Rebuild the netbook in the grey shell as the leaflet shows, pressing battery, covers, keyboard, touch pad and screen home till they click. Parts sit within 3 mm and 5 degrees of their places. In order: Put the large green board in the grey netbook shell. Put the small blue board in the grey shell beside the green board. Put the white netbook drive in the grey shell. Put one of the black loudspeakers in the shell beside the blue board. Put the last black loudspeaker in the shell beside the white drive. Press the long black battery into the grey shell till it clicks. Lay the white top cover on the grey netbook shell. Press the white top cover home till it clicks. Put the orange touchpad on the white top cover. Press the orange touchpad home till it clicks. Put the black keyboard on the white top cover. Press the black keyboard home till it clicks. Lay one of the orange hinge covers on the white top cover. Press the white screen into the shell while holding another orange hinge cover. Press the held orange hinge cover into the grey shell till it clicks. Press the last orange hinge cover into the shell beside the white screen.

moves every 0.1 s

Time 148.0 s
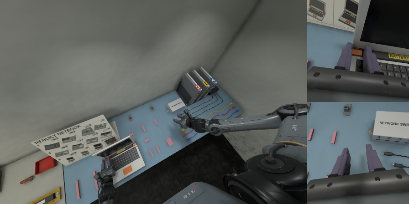C562 R541692315452574547571501571038e633591281 L411714243459549577588500547029e408629146

L500498499
L501494499
L501491497
L503489494
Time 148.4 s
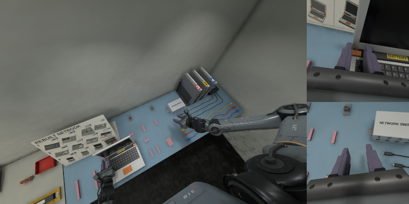C562 R541692316452574547571501571038e633591281 L411712243459550577588500547029e407627145

L506487488
L509485482500501500540
L512479477497504498540
L512472472494507497540
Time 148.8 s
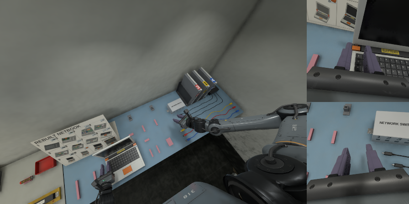C562 R541692315452574547571501571038e633591281 L415704235462552577590500544029e403621140

L515471462491510496540
L519473456489512496539
L516479462490511497500
L511486473493508498500
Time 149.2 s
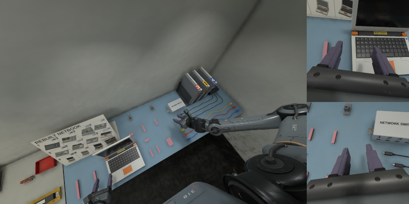C562 R541692315452574547571501571038e633591281 L422693218477565573596501529070e391600135

L507493486496504498500
L503498496499502499500
hold
hold
